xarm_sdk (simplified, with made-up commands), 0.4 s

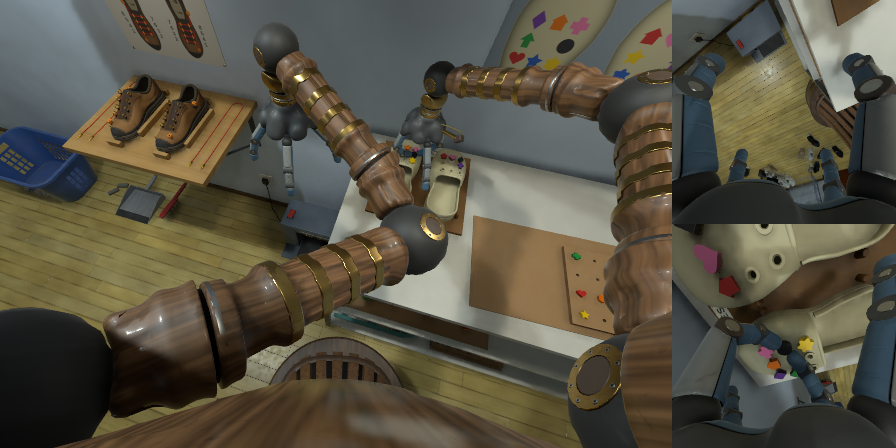R 796 -237 94, 0 0 -100, -15 99 0, 19, tips 0 -18 163, 137 0 165, 0 20 163, -137 0 165. L 634 127 258, 0 0 -100, 0 -100 0, 195, tips 0 110 179, 110 0 179, 0 -110 179, -110 0 179. Base. Camera 104 -1 854, 48 2 -88, 4 -100 0
right.set_servo_cartesian([796.2, -237.0, 94.1, 179.8, 0.3, -171.3])
right.set_gripper_position(81)
right.move_thumb(0.0, -18.3, 162.8)
right.move_index(137.0, 0.0, 164.9)
right.move_middle(-0.2, 19.8, 163.1)
right.move_ring(-136.7, 0.0, 165.3)
left.set_servo_cartesian([633.6, 126.6, 257.8, 179.9, 0.1, -0.1])
left.set_gripper_position(850)
left.move_thumb(0.0, 109.7, 178.9)
left.move_index(109.8, 0.0, 178.8)
left.move_middle(0.0, -109.8, 178.8)
left.move_ring(-109.8, 0.0, 178.8)
base.move(0.0, 0.0, 0.0)

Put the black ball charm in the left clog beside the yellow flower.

right.set_servo_cartesian([796.3, -237.4, 94.6, 179.8, 0.3, -171.3])
right.set_gripper_position(84)
right.move_thumb(0.0, -19.4, 163.0)
right.move_middle(-0.2, 20.9, 163.1)
right.move_ring(-136.6, 0.0, 165.4)
left.set_servo_cartesian([633.5, 126.7, 257.8, 179.9, 0.0, -0.1])
